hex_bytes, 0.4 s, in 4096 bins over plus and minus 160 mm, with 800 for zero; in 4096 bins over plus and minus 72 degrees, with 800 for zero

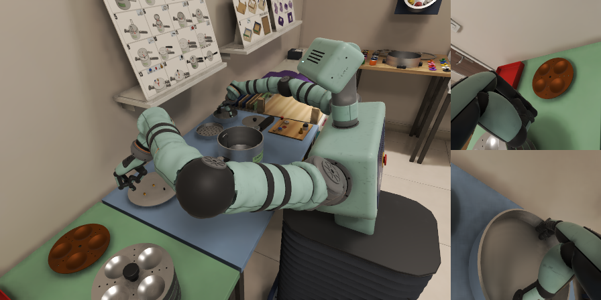R -35 674 1329, 5 100 -7, -59 9 80, 81, tips 2 -12 99, 17 109 90, 3 104 93. L -276 469 527, 0 100 0, 94 0 34, 0, tips 18 -37 68, 15 -40 104, 5 -37 63. Base. Camera 685, -3 56 83, 100 5 0

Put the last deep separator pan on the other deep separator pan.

8007F97B58008008000007E47FC80980880F7FD80580D7E6800800800800800800FFF800800800800800800800800800800800800
